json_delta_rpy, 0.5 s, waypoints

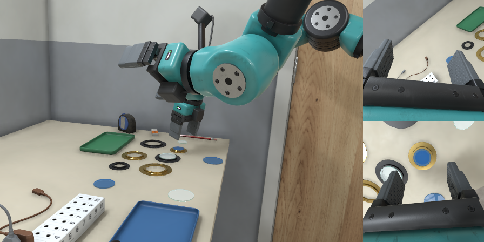R 806 -125 66, 20 -3 -98, -16 -99 -1, 73. L 649 265 279, 99 -10 -13, -16 -80 -58, 94. Camera 283 725 333, 52 -82 -23, -84 -54 6

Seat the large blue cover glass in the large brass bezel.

{"right": {"position": {"x": -85.5, "y": 11.8, "z": -9.9}, "rotation": {"roll": -0.3, "pitch": -3.0, "yaw": 16.1}, "grip": 0.79}, "left": {"position": {"x": -0.2, "y": -0.1, "z": 0.2}}}
